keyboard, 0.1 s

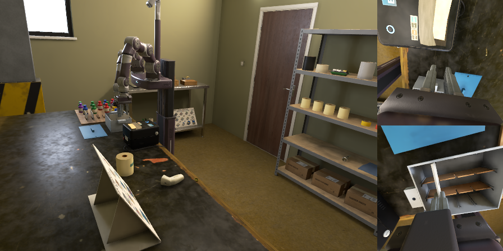R -523 624 1932, 0 100 0, -47 0 88, 2. L -432 541 1730, 0 100 0, -88 0 -48, 22. Base. Camera 1622, 2 33 94, 100 -5 0

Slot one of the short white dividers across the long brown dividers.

R> f9 x2
